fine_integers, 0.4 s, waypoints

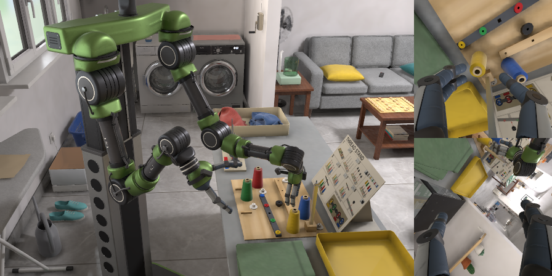R 541 -170 1230, 62 61 -50, -20 73 65, 126, tips 0 -75 146, 12 74 147, -12 74 147. L 620 250 958, 1 0 -100, -4 100 0, 58, tips 0 38 145, 12 -37 147, -12 -37 147. Base. Camera 1007 -1124 1932, -45 77 -45, 87 50 0
54073,-16975,123026,743,22417,9419,12610,0,-7486,14558,1151,7367,14672,-1152,7367,14672,62034,24952,95759,-554,31313,41,5766,0,3797,14534,1151,-3698,14699,-1152,-3661,14663,0,0,0

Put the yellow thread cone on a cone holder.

54030,-16994,123045,736,22414,9425,12610,0,-7483,14560,1151,7360,14675,-1152,7360,14675,63520,23731,94319,-377,31377,45,5786,0,3833,14533,1151,-3733,14703,-1151,-3696,14667,-6,8,-2
